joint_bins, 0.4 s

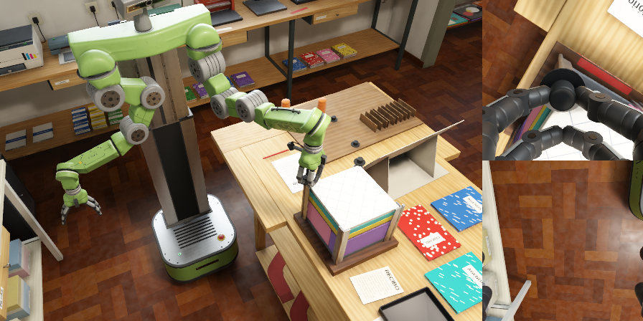R joints 81 -66 90 60 154 90 -17, 128 -473 806, 2 -14 -99, 0 99 -14, 126, tips 18 -74 147, 18 74 147, -18 74 147, -18 -74 147. L joints 16 42 59 13 62 -151 -13, 623 357 1116, 0 2 -100, -50 86 2, 16, tips 18 15 146, 18 -16 146, -18 -6 143, -18 6 143. Torso joints 746. Base. Camera 1333 -159 2070, -67 25 -70, 40 91 -6

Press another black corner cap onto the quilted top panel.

128 128 128 128 128 128 128 255 128 128 128 128 128 128 128 128 128 128 128 128 128 122 122 136 123 135 122 2 128 128 128 128 128 128 128 128 128 128 128 128 128 128 128 128
